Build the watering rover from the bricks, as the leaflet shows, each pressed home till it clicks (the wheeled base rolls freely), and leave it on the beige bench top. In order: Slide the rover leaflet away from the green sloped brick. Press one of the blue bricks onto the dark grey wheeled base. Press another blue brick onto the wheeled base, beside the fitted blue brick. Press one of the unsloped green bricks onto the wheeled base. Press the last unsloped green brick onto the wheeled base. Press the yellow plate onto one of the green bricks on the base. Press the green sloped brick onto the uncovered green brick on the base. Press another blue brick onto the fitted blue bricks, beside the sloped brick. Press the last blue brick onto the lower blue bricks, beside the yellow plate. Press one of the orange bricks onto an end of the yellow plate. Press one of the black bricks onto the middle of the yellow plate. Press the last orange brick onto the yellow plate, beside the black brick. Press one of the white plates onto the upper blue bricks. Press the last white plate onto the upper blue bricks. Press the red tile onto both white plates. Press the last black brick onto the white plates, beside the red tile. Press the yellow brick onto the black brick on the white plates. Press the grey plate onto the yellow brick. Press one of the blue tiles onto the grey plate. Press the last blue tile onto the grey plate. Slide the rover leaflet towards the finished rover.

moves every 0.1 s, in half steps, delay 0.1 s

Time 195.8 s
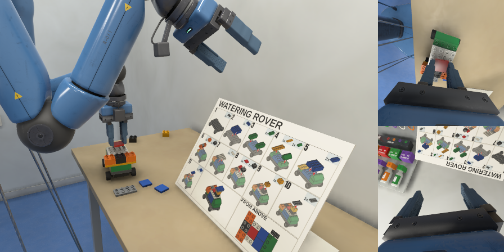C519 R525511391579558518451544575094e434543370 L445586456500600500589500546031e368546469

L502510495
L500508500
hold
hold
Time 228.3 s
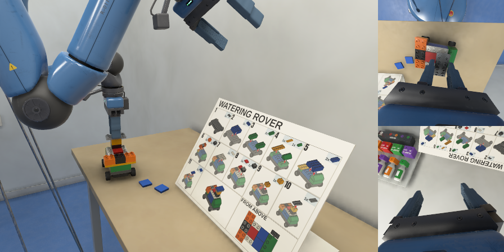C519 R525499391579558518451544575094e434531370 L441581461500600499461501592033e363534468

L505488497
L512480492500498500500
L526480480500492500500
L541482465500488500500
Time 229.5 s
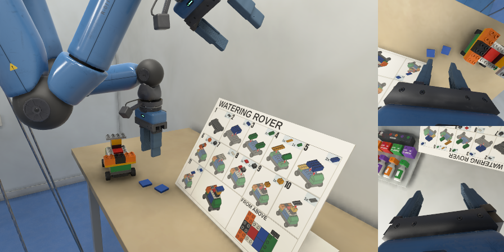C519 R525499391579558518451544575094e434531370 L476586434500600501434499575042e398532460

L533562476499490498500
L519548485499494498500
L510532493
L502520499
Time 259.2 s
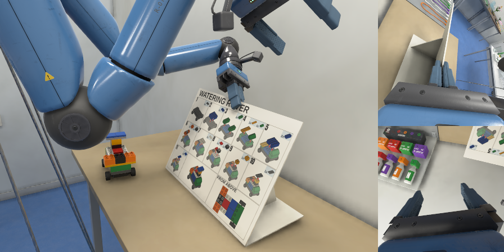C519 R549499370579558518451544575094e458531349 L534547432508563423426451453007e453517458

L484508522
L492512511
L497514504
L498510501
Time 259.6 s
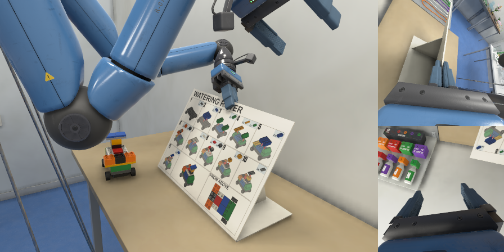C519 R549499370579558518451544575094e458531349 L532549436507562422426451454007e451519460

hold
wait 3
L499500498501500502517
hold
hold
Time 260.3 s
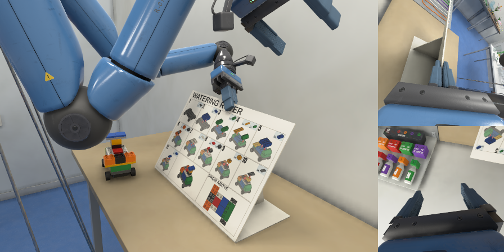C519 R549499370579558518451544575094e458531349 L532550437507562422426451454007e451519460

hold
L500498500
hold
L501498502500500500514
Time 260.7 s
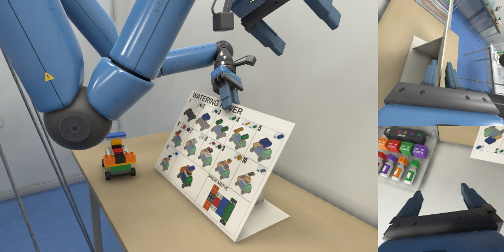C519 R549499370579558518451544575094e458531349 L532550436507563422427450454024e451519460

L499492512
L498482522
L496474531
L497470538
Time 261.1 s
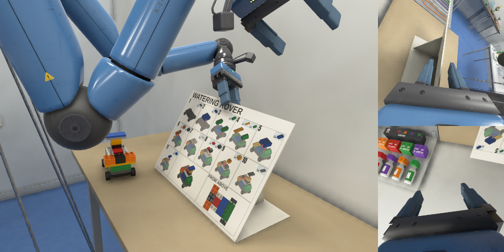C519 R549499370579558518451544575094e458531349 L531547440507562422427450454038e451518461

L497474533
L497480524500500500518
L497478511
L501470502
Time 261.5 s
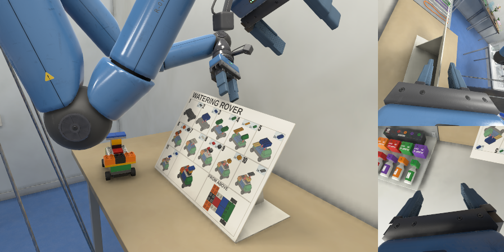C519 R549499370579558518451544575094e458531349 L531542446507562422427450454038e452517465

L506456499501498497500
L511444499500496496500
L513446503501496493500
L514456506503498489500
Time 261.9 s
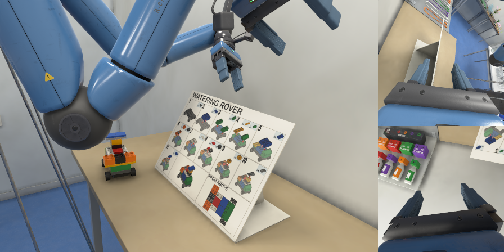C519 R549499370579558518451544575094e458531349 L532532446510563423426452452056e453516465

L511474508506500490500
L505494513512500492500
L495518525522496491500
L487538540534494491500
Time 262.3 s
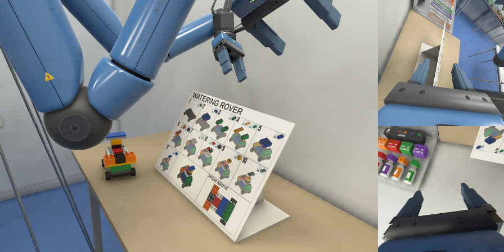C519 R549500370579558518451544575094e458531349 L534528449516567428424462448056e455515466

L475556565550494492500
L464564588563492492500
L455556604571490493500
L450540612571490495500
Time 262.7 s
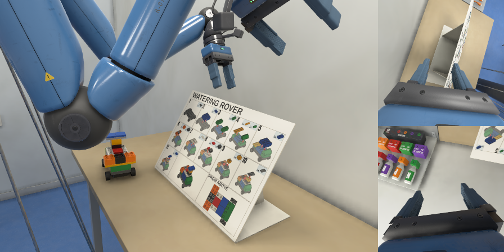C519 R549500370579558518451544575094e458531349 L528540465524589462426492434056e447520463

L456520602561488496500
L466506583549488495500
L478500558534490496500
L487498536521494498500
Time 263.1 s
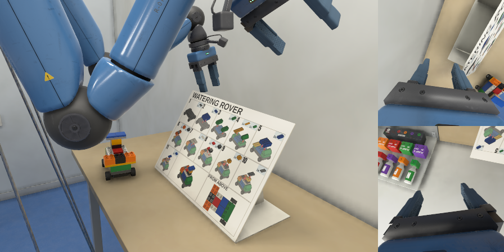C519 R549499370579558518451544575094e458531349 L519544486529595503432524431056e437526460

L493498517511498499500
hold
L500500500
hold
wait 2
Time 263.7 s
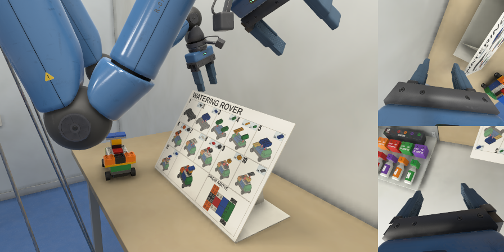C519 R549499370579558518451544575094e458531349 L518544489530595510433529431056e435527459

hold
L501500497
hold
hold
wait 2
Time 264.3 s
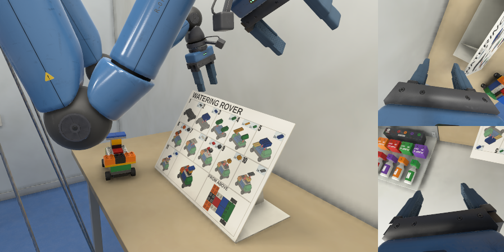C519 R549499370579558518451544575094e458531349 L518544489530595510433529431056e435527459

hold
hold
hold
hold
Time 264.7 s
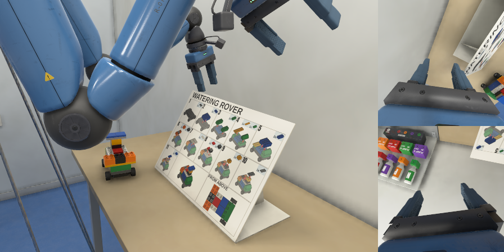C519 R549499370579558518451544575094e458531349 L518544489530595510433529431056e435527459

hold
hold
hold
hold
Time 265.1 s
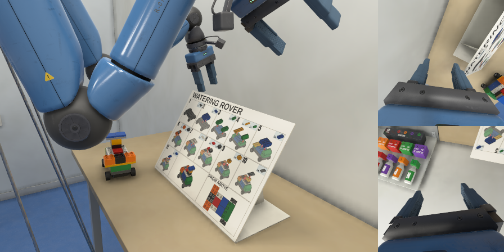C519 R549499370579558518451544575094e458531349 L518544489530595510433529431056e435527459

done
